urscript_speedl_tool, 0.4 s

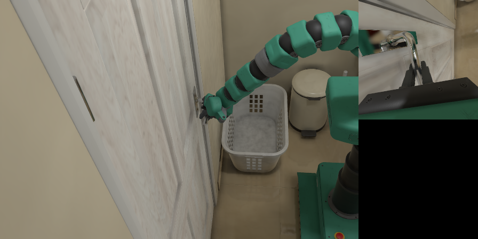R -60 1193 1039, -55 81 20, 82 57 -7, 16. Camera 2193, -10 75 65, 99 13 0

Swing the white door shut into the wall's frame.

speedl(in_tool([-0.001, -0.004, -0.017, -0.01, -0.17, 0.13]), a=5)
rq_move(255)
